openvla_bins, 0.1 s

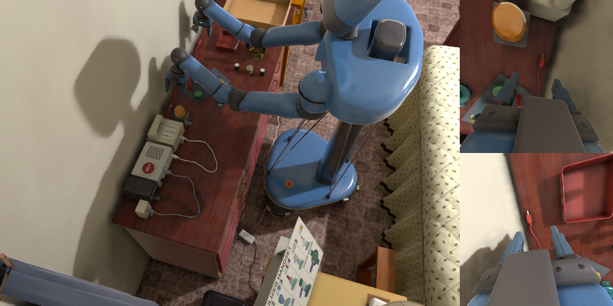R -143 -653 1929, -6 29 95, 95 30 -4, 58. L -263 -298 1736, -20 54 82, -94 -33 -1, 70. Base. Camera 1470, -3 -49 -87

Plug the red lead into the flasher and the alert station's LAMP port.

129 132 136 126 132 127 156 129 132 136 122 138 124 189 128 128 128
